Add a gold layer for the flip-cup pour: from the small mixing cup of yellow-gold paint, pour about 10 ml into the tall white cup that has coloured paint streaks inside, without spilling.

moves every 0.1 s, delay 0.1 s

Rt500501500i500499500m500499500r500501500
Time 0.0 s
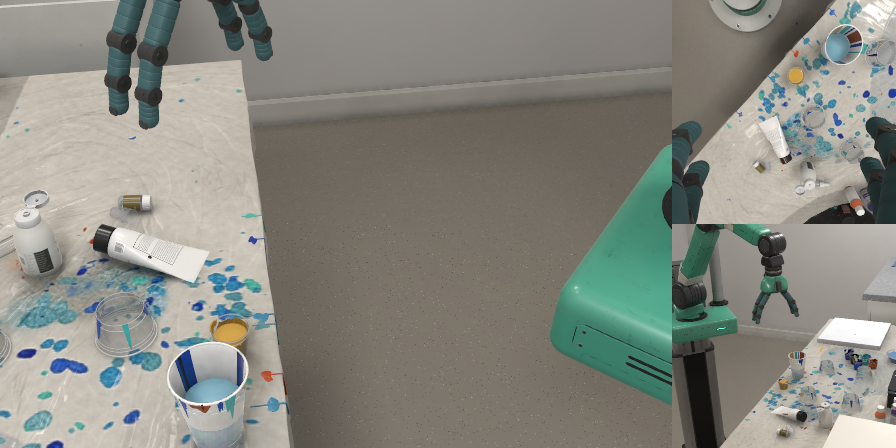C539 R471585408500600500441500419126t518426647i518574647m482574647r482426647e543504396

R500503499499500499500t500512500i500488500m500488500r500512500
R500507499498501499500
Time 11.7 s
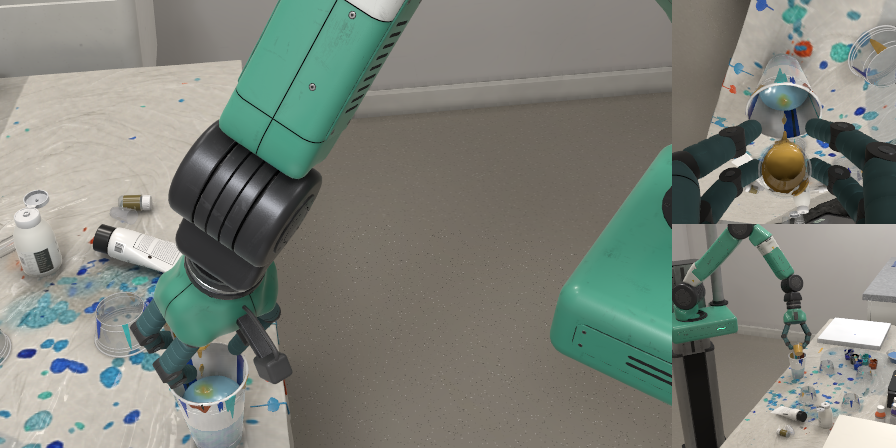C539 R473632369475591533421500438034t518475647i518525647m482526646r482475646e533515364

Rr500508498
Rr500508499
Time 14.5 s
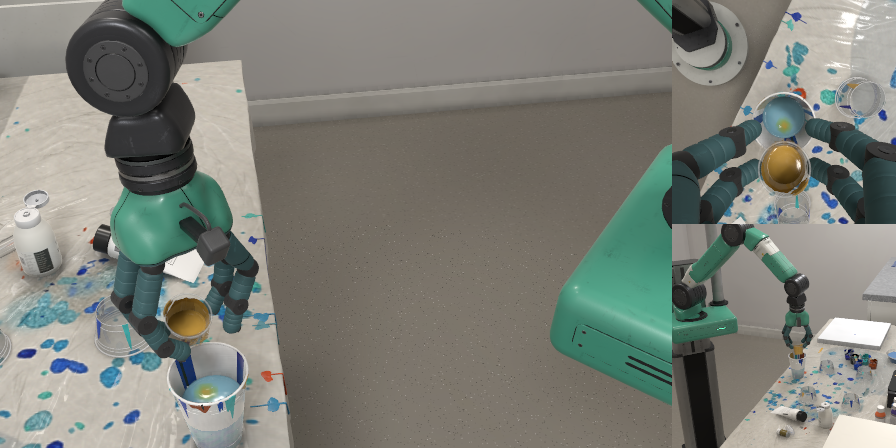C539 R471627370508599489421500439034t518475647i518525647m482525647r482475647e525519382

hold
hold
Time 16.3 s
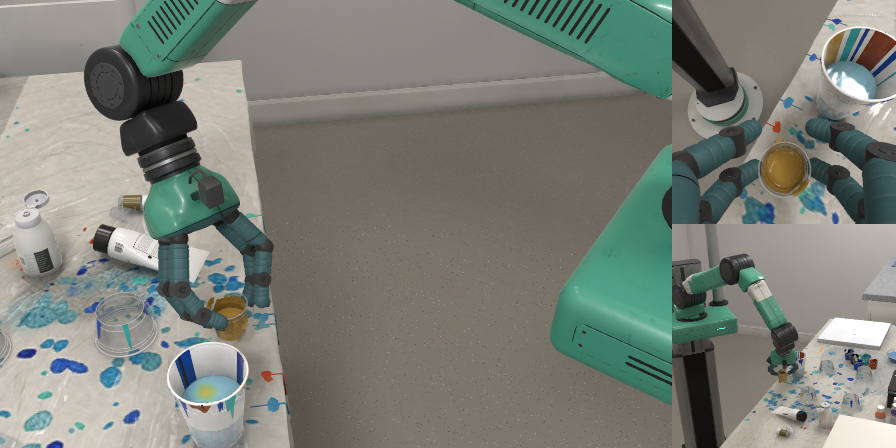C539 R475648394536581453421500439034t518475647i518525647m482525646r482475646e508548409

R500515500
R500511500
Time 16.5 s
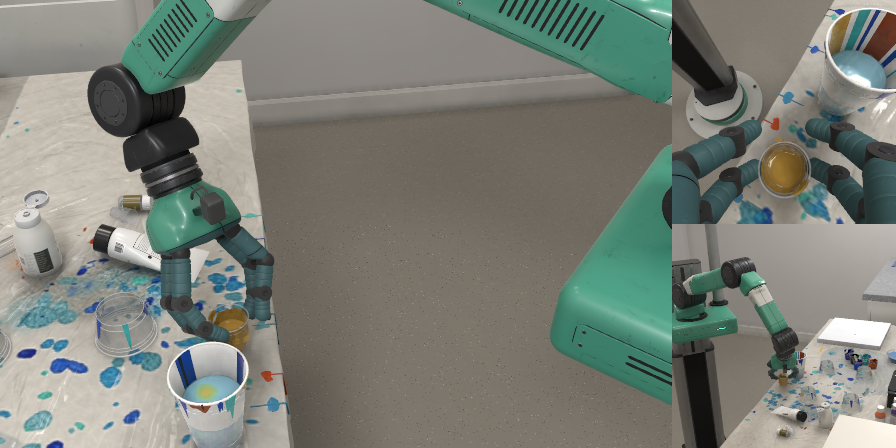C539 R475653394536581453421500439034t518475647i518525647m482525646r482475646e507552409

R500506500
hold
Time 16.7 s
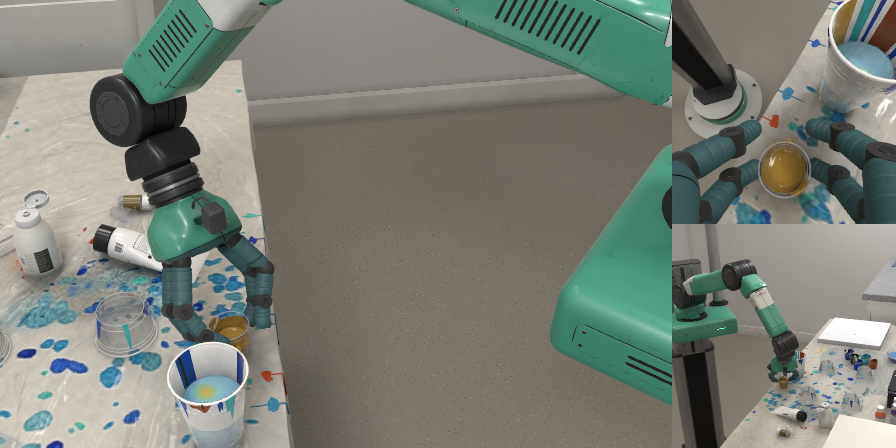C539 R475655394536581453421500439034t518475647i518525647m482525646r482475646e506552410

hold
Rm500491499r500509499
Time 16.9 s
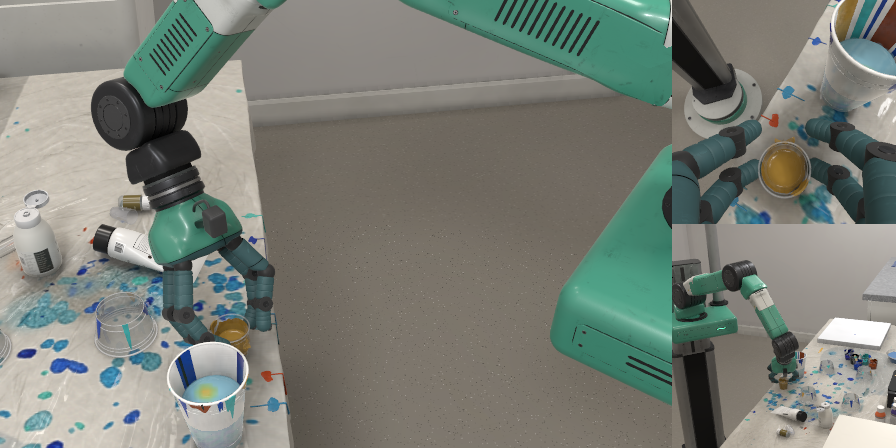C539 R475655394536581453421500439034t518475647i518525647m482525646r482475646e506553410

hold
hold
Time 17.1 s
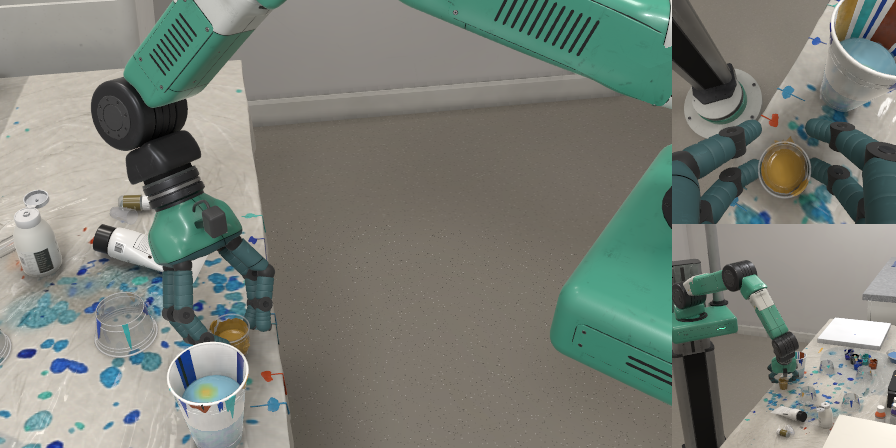C539 R475655394536581454421500439034t518475647i518525647m482525647r482475646e506553410

Rt500497500i500503500m500494498r500506498
Rt500490500i500510500m500502499r500498499
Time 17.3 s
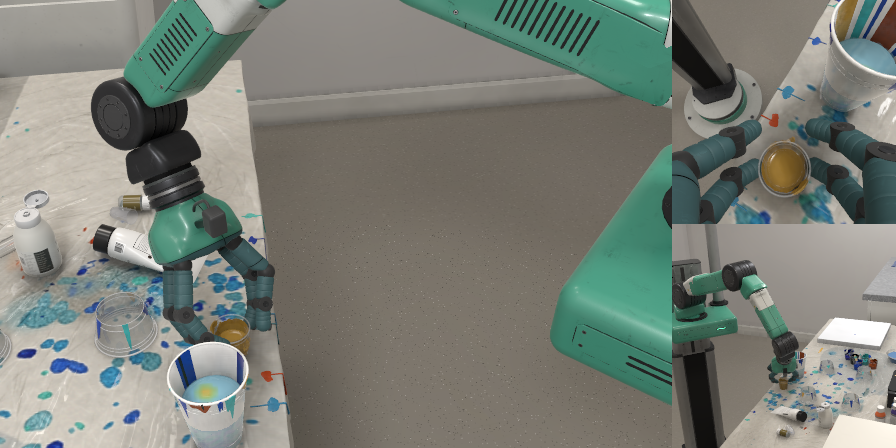C539 R475655394536581454421500439034t518475647i518525647m482525647r482475647e506552410

Rm500504499r500496499
Rm500506499r500494499
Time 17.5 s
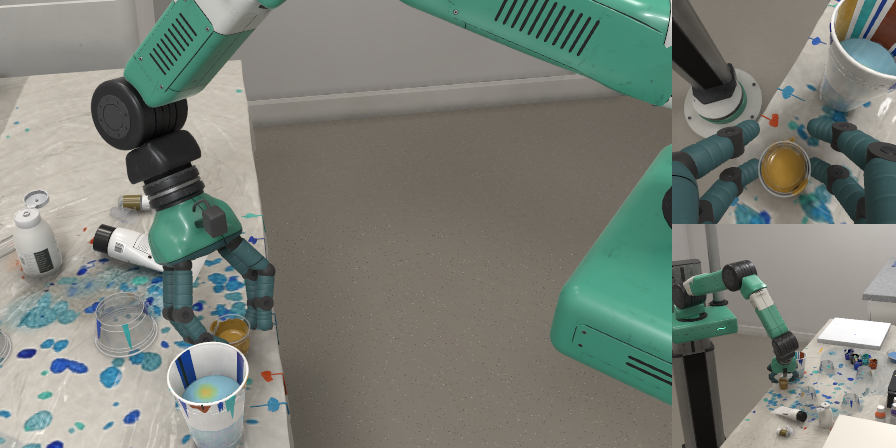C539 R475655394536581454421500439045t518469647i518530647m482527647r482473647e506552410

Rm500506499r500494499
Rm500506500r500494500
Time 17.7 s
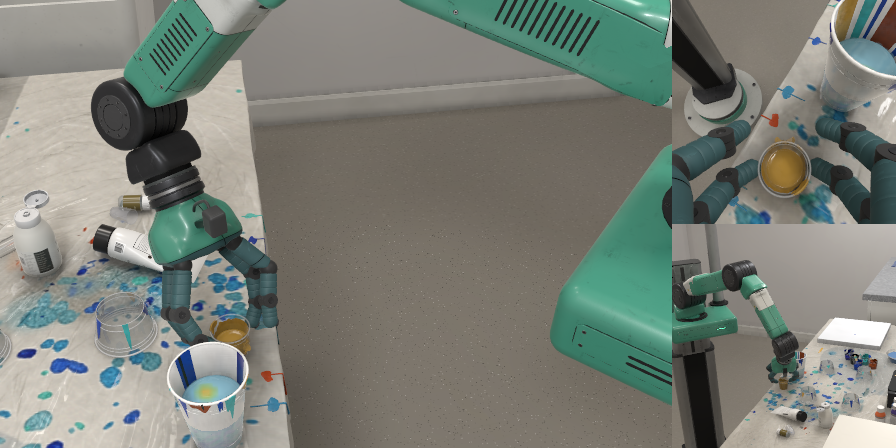C539 R475655394536581454421500439053t518465647i518534647m482530646r482470646e506552410

hold
R499494501
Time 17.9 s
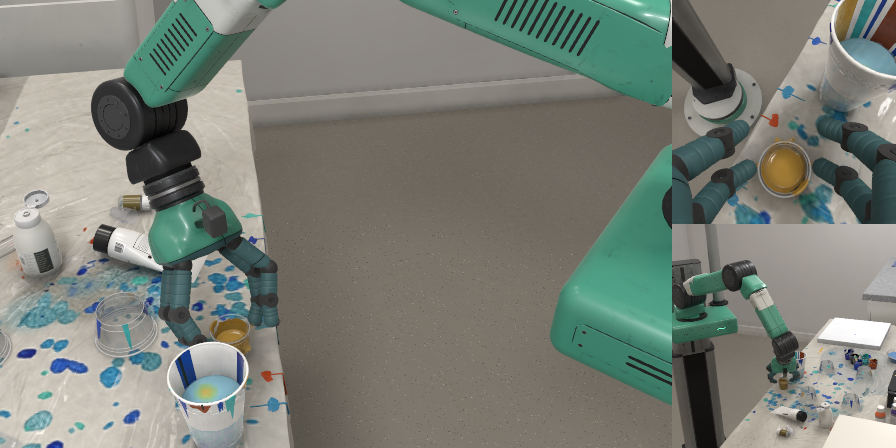C539 R475655394536581454421500439054t518465647i518535647m482532646r482468646e506552410

R499487502
R497476504501500501500
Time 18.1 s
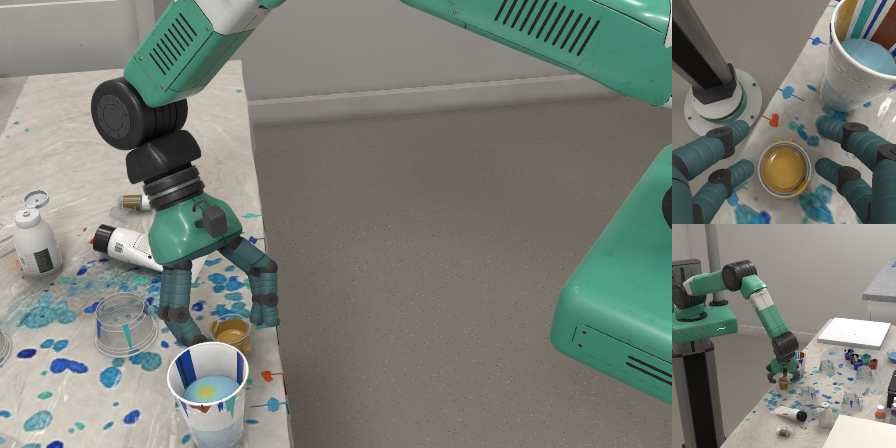C539 R475654394536581454421500439054t518465647i518535647m482534646r482466646e506552410

R496468505
R493459508502500502500
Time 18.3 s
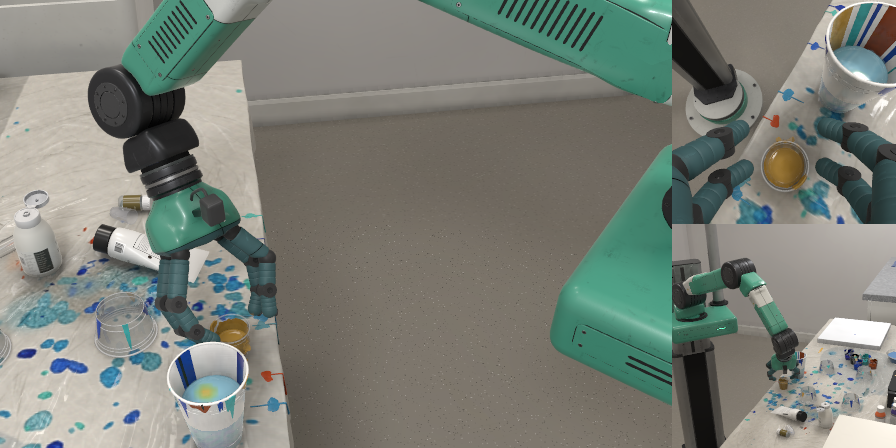C539 R474648395536581454421500439054t518465647i518535647m482534646r482466646e508547409

R491455511
R490457513502500501500
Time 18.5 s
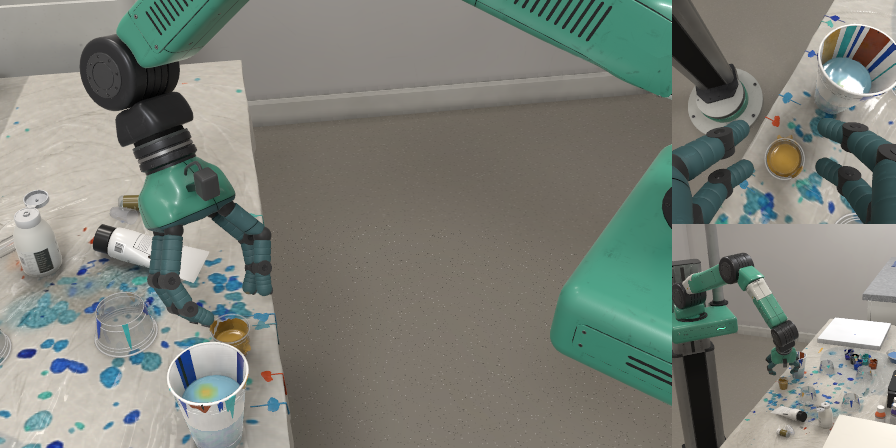C539 R473640396534583455421500439054t518465647i518535647m482534646r482466646e511542410

R491464512
R493473509501500501500
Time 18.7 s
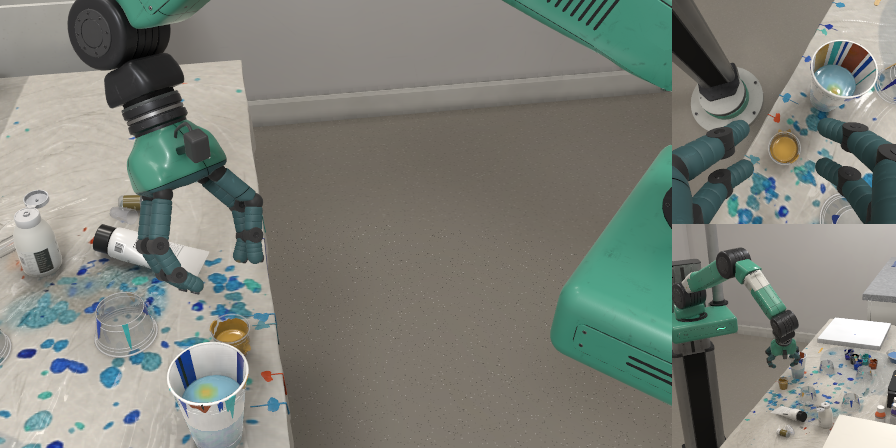C539 R471632399534583456421500439054t518465647i518535647m482534646r482466646e512540410

R495481507
R497490504
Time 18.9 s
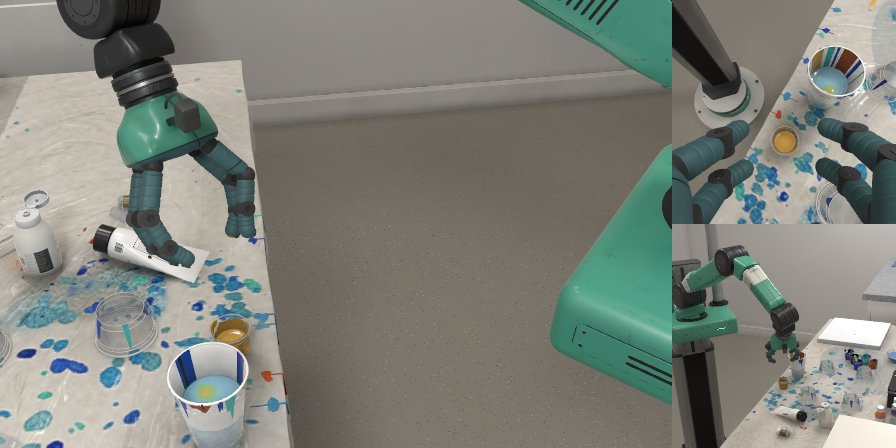C539 R470627401534584457421500439054t518465647i518535647m482534646r482466646e513539410

hold
hold
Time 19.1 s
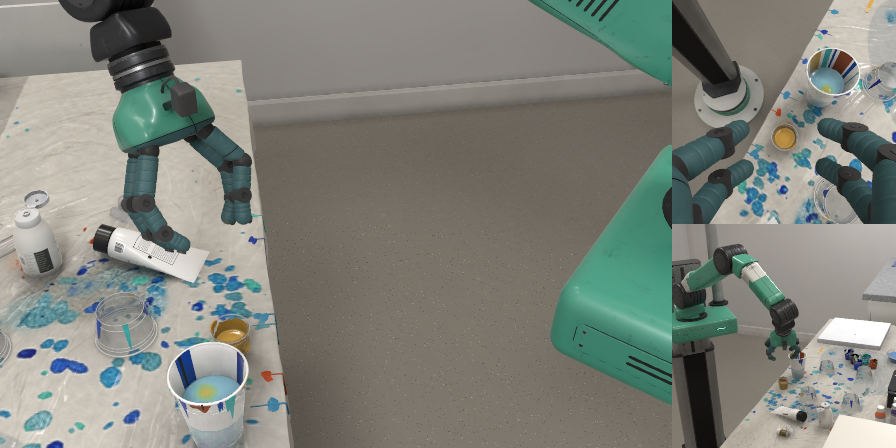C539 R469625402533584457421500439054t518465647i518535647m482534646r482466646e513538410

hold
hold
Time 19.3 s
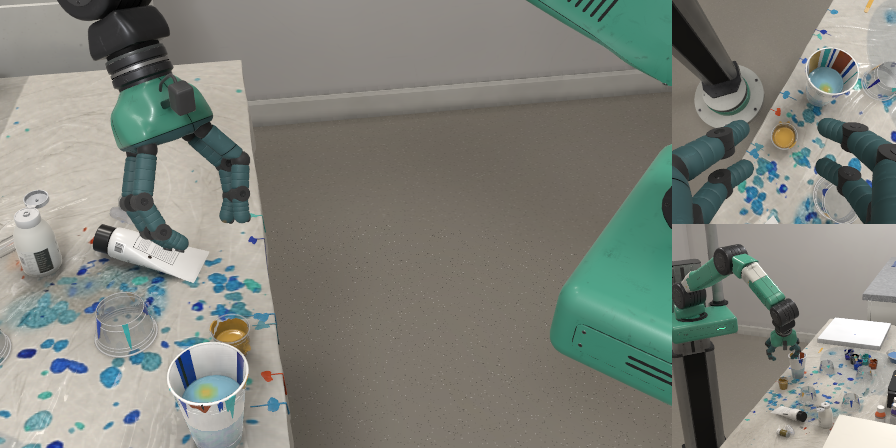C539 R469625402533584457421500439054t518465647i518535647m482534646r482466646e513538411

R500500500
hold
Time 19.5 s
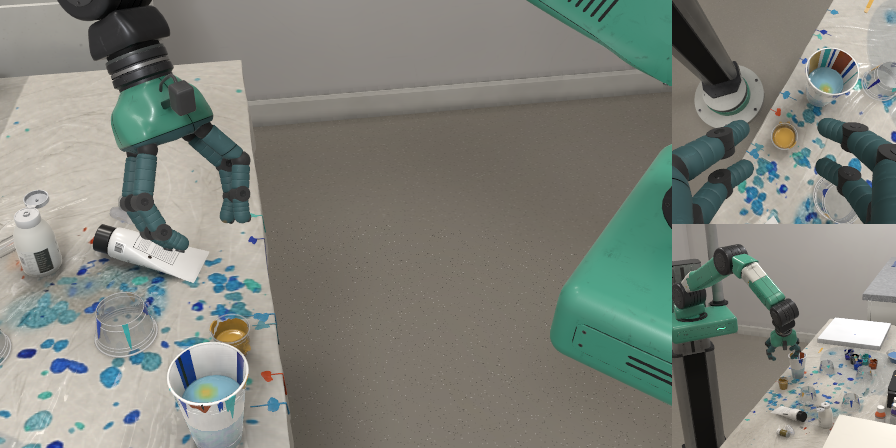C539 R469625402533584457421500439054t518465647i518535647m482534646r482466646e513538411

hold
hold
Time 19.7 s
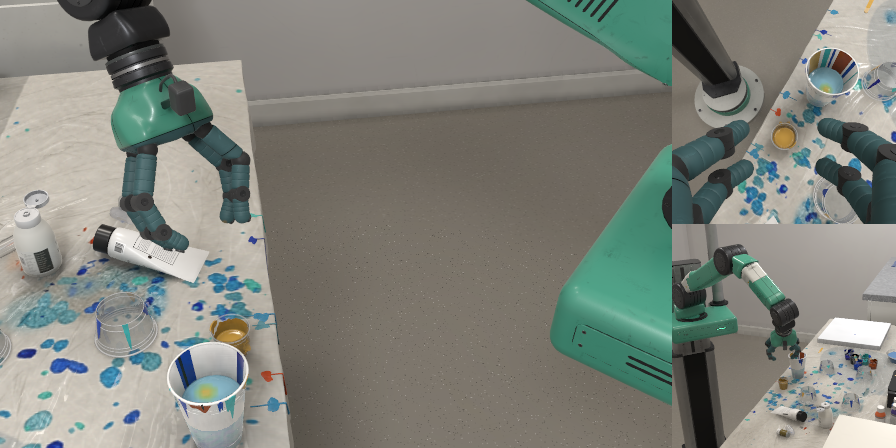C539 R469625402533584457421500439054t518465647i518535647m482534646r482466646e513538411

hold
hold
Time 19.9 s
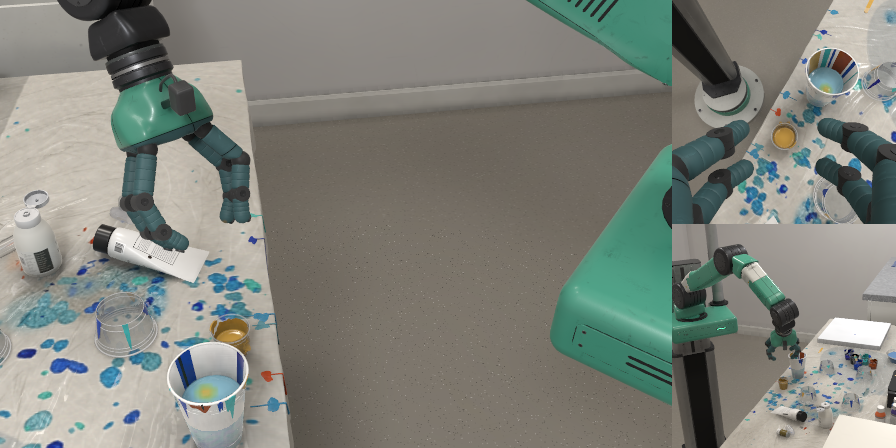C539 R469625402533584457421500439054t518465647i518535647m482534646r482466646e513538411

hold
hold
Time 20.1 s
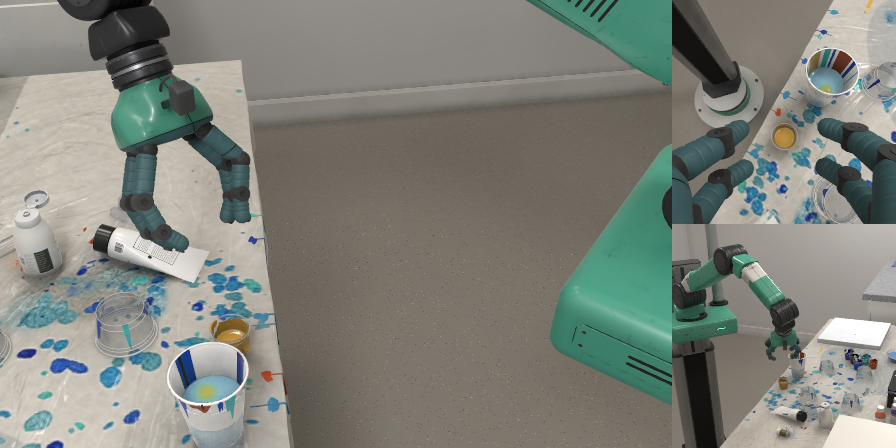C539 R469625402533584457421500439054t518465647i518535647m482534646r482466646e513538411

hold
hold
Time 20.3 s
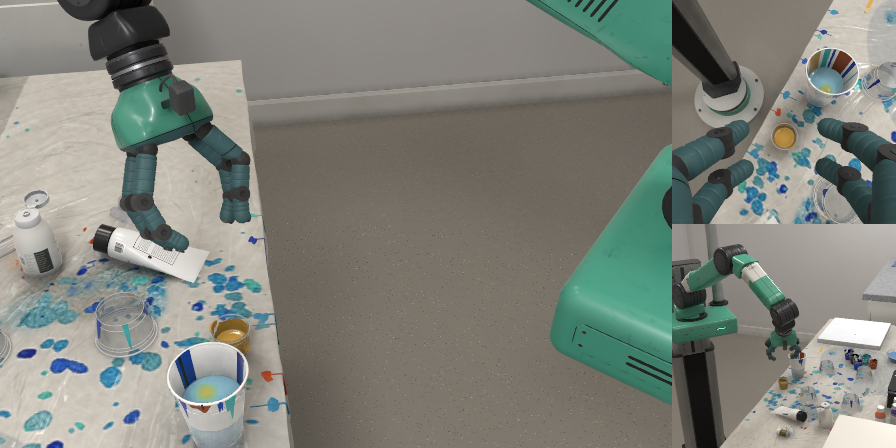C539 R469625402533584457421500439054t518465647i518535647m482534646r482466646e513538411

hold
hold
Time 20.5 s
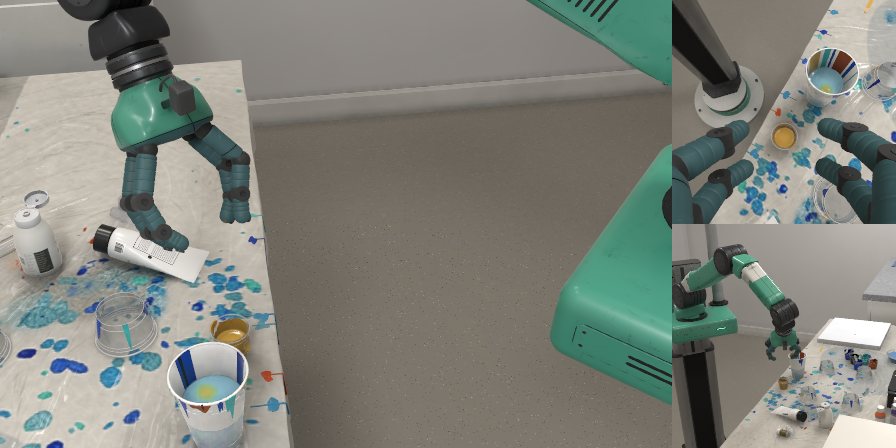C539 R469625402533584457421500439054t518465647i518535647m482534646r482466646e513538411

done
